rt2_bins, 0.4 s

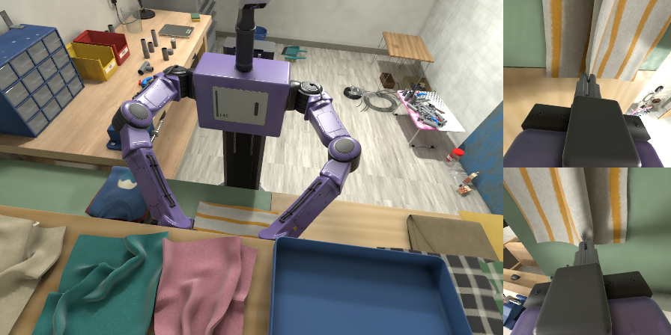R 542 -108 842, -31 0 -95, 95 0 -31, 3. L 544 164 842, -31 0 -95, -95 0 31, 4. Base. Camera 912 101 1686, -65 -3 -76, -12 99 6

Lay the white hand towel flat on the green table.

0 137 128 112 128 128 128 255 137 128 112 128 128 128 255 128 128 128
